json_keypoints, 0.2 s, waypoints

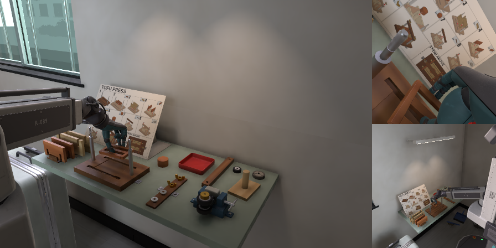R 606 255 97, 6 -21 -98, 98 22 1, 41, tips 15 18 122, 24 73 123, 6 74 123, -8 29 64, -17 31 56. Base. Camera -30 -585 597, 74 57 -36, 61 -79 2
{"arm": {"points": [598.5, 280.1, 213.8, 576.0, 248.8, 96.2, 635.5, 262.0, 97.1], "thumb": [14.7, 17.6, 122.1], "index": [24.3, 73.1, 123.2], "middle": [6.0, 74.1, 122.8], "ring": [-7.7, 28.6, 64.3], "little": [-16.8, 30.9, 56.5]}, "base": [0.0, 0.0, 0.000]}

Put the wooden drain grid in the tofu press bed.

{"arm": {"points": [580.2, 285.9, 181.9, 561.2, 258.0, 64.5, 606.9, 263.3, 64.8], "thumb": [15.9, 30.6, 119.7], "index": [23.2, 64.5, 122.0], "middle": [6.6, 69.8, 121.9], "ring": [-8.0, 28.6, 63.4], "little": [-16.3, 30.9, 58.0]}, "base": [0.0, -0.2, 0.000]}
